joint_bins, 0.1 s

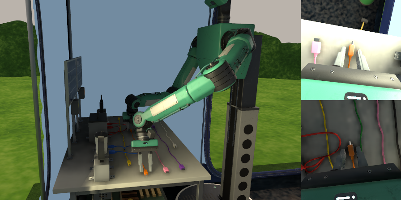R joints 27 -3 -35 69 -7 -104 120, 587 -94 20, 1 -38 -93, -100 0 -1, 28. L joints 62 47 -100 77 -123 71 -46, 586 447 20, 0 38 -93, 100 -1 0, 28. Torso joints 800. Base. Camera 757 1374 509, -19 -96 -20, -98 19 2

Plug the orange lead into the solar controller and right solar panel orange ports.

128 128 128 128 128 128 128 64 128 128 128 128 128 128 128 64 128 128 128 128
